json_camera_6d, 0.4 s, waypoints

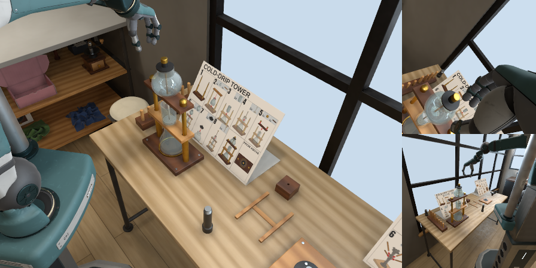R -159 -256 946, 0 71 70, 53 -59 60, 36, tips 15 21 125, 21 73 126, 4 72 125. Base. Camera 993, 0 -72 -70
{"arm": {"position": [-0.159, -0.256, 0.946], "rotation": [-0.847, -0.372, 0.380, 0.532, -0.594, 0.603], "gripper": 0.036, "thumb": [0.015, 0.021, 0.125], "index": [0.021, 0.073, 0.126], "middle": [0.004, 0.072, 0.125]}, "base": [0.000, 0.000, 0.000]}

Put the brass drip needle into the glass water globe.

{"arm": {"position": [-0.159, -0.256, 0.944], "rotation": [-0.848, -0.373, 0.378, 0.531, -0.592, 0.607], "gripper": 0.036, "thumb": [0.015, 0.021, 0.125], "index": [0.021, 0.073, 0.126], "middle": [0.004, 0.072, 0.125]}, "base": [0.000, 0.000, -0.001]}
